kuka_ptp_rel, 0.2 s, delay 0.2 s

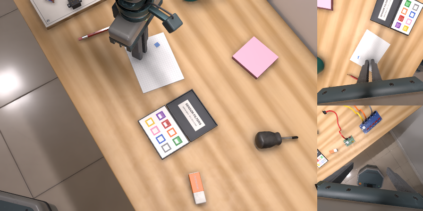R joints 106 0 -76 72 -79 108 -105, 595 94 1041, 0 0 -100, 0 -100 0, 128. L joints -14 81 28 104 85 -104 -6, 416 644 835, 0 0 -100, -27 -96 0, 10. Torso joints 555. Camera 540 273 1561, -7 33 -94, 97 23 1

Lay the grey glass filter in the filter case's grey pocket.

R: PTP_REL {A1 -0.01, A2 0.06, A3 0.01, A4 0.08, A5 0.01, A6 -0.01, A7 0.02}
L: PTP_REL {A1 0.05, A2 5.55, A3 -4.17, A4 2.13, A5 4.51, A6 5.63, A7 1.07}
L: GRIP(9.4)
